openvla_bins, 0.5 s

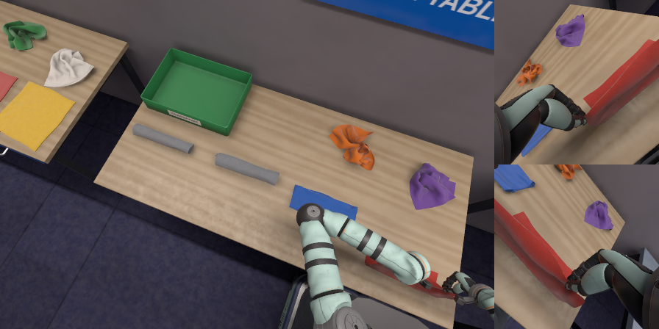R 662 409 907, -14 63 77, 34 -70 63, 0, tips 14 33 105, 17 44 106, 5 39 106. L 463 327 934, -14 63 77, -35 69 -63, 0, tips 12 -35 105, 16 -44 106, 4 -37 103. Base. Camera 1122, 0 -34 -94

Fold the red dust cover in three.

128 135 132 125 129 129 0 128 128 128 128 128 128 128 128 128 125 135 133 125 128 128 0 128 128 128 128 128 128 128 128 128 128 128 128
